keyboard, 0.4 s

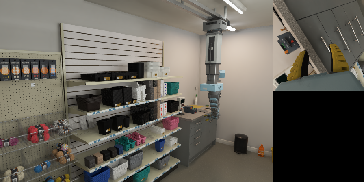R 1265 925 3139, -43 55 72, 16 83 -54, 65. Base. Camera 1051, 0 13 99, 100 1 0

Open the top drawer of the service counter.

> a47 f24 s55 i8 q1 l9 x1
